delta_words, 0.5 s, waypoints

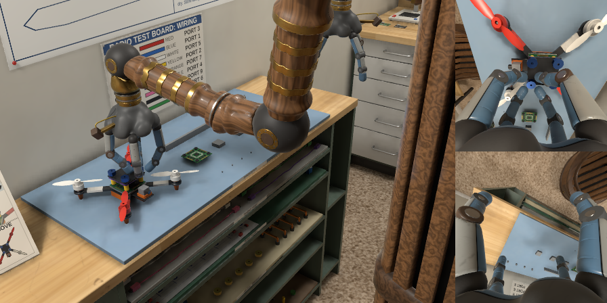R 324 537 1478, 0 100 0, -83 0 -55, 195, tips 0 -110 179, 109 0 179, 0 109 179, -109 0 179. L -251 643 1077, 0 100 0, -99 0 -16, 28, tips 0 24 179, 24 0 179, 0 -24 179, -24 0 179. Base. Camera 1598, -2 49 87, 100 3 0

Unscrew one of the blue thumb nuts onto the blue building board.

R right 0 L up 1 cw 32 close 11t500494500i495500500m500505500r505500500 B500500500
